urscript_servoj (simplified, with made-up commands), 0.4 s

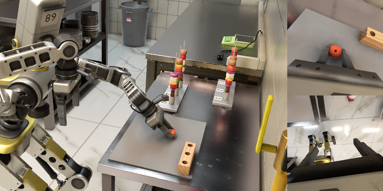R joints 7 129 27 114 -40 99 -144, 279 -292 276, 0 0 -100, 0 -100 0, 110. L joints 71 17 -74 90 -151 83 69, 593 33 29, 71 1 -71, 2 -100 0, 36. Torso joints 236. Base. Camera 603 -1158 812, -10 88 -46, 99 14 5
right: servoj([0.1236, 2.2539, 0.4723, 1.9947, -0.6915, 1.7329, -2.5122])
right: rq_move(0)
left: servoj([1.2318, 0.2950, -1.2965, 1.5723, -2.6342, 1.4468, 1.2084])
left: rq_move(171)
set_torso([0.236])
set_base([0.000, 0.000, 0.0000])

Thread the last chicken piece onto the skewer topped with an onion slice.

right: servoj([0.1245, 2.2534, 0.4719, 1.9953, -0.6916, 1.7331, -2.5119])
left: servoj([1.2543, 0.2935, -1.2813, 1.5801, -2.6128, 1.4706, 1.1970])
left: rq_move(184)
set_base([0.000, 0.000, 0.0003])
